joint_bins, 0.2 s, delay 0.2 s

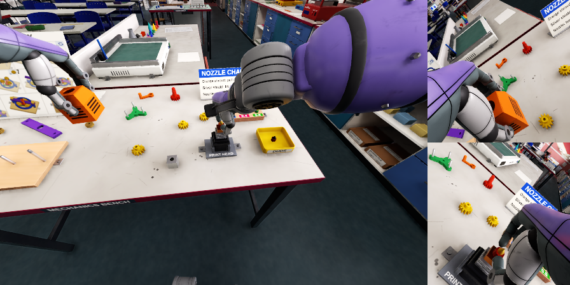R joints 144 28 -108 119 -122 60 -102, 508 24 96, 8 3 -100, 90 43 8, 8, tips 17 30 106, 18 64 108, 7 44 74, -10 40 66. L joints 140 85 -75 133 79 -93 58, 427 319 207, 0 0 -100, -97 -24 0, 45, tips 16 -18 125, 24 -78 126, 6 -78 125, -10 -44 55. Torso joints 303. Camera 196 9 379, 66 8 -75, 12 -99 0

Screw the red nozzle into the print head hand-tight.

128 129 128 128 129 126 125 13 128 125 128 128 126 128 127 128 129 128 128 128 128 128 128 128 128 128 128 78 128 128 128 128 128 128 128 128 128 128 128 128 128
